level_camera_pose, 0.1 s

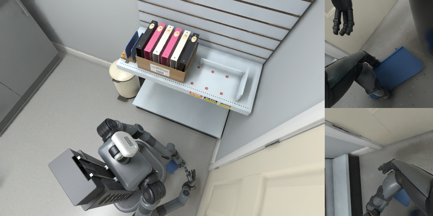R 212 1543 157, -9 17 98, 60 80 -9, 96, tips 17 -13 122, 29 106 123, 6 107 125, -18 107 121. L 132 1736 249, 6 100 2, -68 2 73, 86, tips 16 4 124, 28 -98 126, 6 -99 125, -17 -100 120. Base. Camera 1752, 0 91 41, 100 0 0
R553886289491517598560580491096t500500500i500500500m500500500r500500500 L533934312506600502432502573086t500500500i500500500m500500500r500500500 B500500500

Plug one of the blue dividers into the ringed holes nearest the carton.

L533933312505600502432502573071t501481502i500506501m500502500r501504501
